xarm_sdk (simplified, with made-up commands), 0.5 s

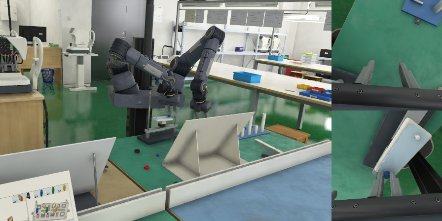R 310 67 892, -23 14 -96, -53 -85 0, 13. L 357 257 874, -24 31 -92, 79 61 0, 52. Base. Camera 1974 -493 1389, -92 30 -26, 29 95 7
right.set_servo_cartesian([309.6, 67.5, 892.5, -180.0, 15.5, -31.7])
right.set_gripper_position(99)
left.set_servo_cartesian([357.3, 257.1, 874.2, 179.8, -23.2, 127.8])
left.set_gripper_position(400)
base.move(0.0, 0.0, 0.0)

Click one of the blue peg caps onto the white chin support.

right.set_servo_cartesian([310.5, 66.0, 897.9, -180.0, 15.2, -31.8])
right.set_gripper_position(0)
left.set_servo_cartesian([357.5, 257.1, 874.4, 179.8, -23.2, 127.8])
base.move(0.1, -0.1, 0.0)
